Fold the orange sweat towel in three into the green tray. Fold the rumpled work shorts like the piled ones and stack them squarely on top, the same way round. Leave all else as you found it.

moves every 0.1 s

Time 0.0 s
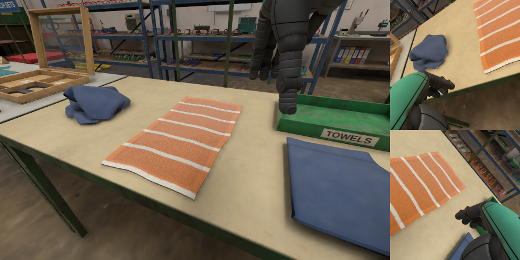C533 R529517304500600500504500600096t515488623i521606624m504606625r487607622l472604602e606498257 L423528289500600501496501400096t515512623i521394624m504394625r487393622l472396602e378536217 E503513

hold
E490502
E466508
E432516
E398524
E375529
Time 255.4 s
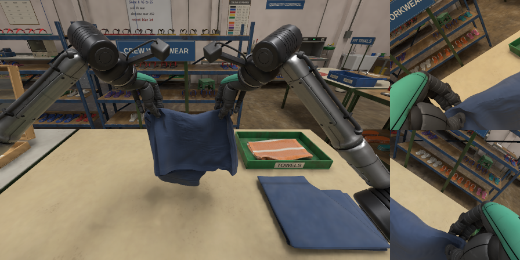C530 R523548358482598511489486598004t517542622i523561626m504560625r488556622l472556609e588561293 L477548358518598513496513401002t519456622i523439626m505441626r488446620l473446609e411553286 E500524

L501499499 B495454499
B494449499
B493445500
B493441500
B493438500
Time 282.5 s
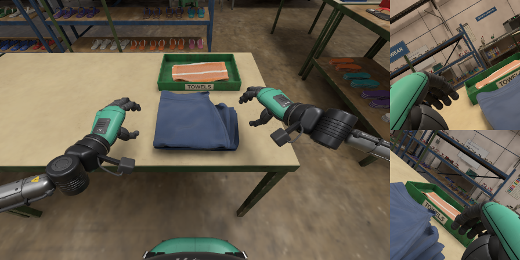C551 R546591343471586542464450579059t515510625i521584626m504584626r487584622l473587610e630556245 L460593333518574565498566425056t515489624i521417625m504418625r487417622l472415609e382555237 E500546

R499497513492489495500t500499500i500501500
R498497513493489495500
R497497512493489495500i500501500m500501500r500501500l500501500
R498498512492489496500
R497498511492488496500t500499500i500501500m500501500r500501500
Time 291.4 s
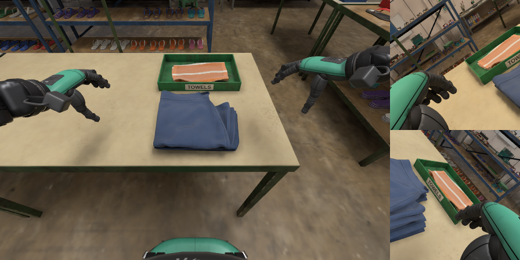C551 R571574343486597517450478583096t515490623i521604625m504605625r488605622l473602604e634536244 L439575336514592536492537408086t515504624i521402625m504403625r487403622l473404607e379521231 E500546

R510489489501511503500t500498500i500501500m500502500r500501500l499502499 L485487503492500501500t500507500i500496501m500493500r500493500l499493497
R508491492501509502500t500499500m500501500r499500500 L488489503494500501500t500502500i500498500m501498500r501498499l499496498
R505494494501506501500t500499500i500501500m500501500r500502500l500502499 L492492502496500501500t500506499i500494499m501493500r501493499l500494497
R503496496501504501500m500501500 L495495501t500505499i500495498m500494500r500494500l500494497
R502498498 L497497501499500500500r500495500
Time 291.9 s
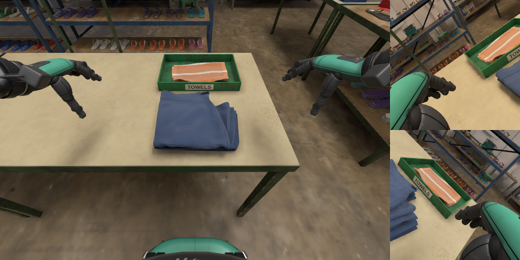C551 R574570339485597521461475589096t515488623i521605624m504606625r487607622l472604602e635530236 L434570337513595529492530405096t515511623i521397625m504394625r488393622l472397603e380514231 E500546

hold
hold
hold
hold
hold
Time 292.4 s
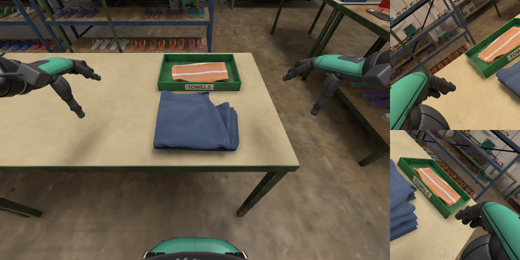C551 R574570339485597521461475589096t515488623i521606624m504606625r487607622l472604602e635530235 L434570337513595529492530405096t515512623i521398625m504394625r488393622l472396602e380514230 E500546

hold
hold
hold
hold
hold
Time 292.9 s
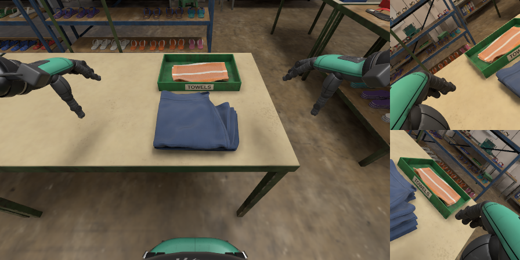C551 R574570339485597521461475589096t515488623i521605624m504606625r487607622l472604602e635530235 L434570337513595529492530405096t515512623i521398625m504394625r488393622l472396602e380514231 E500546

done
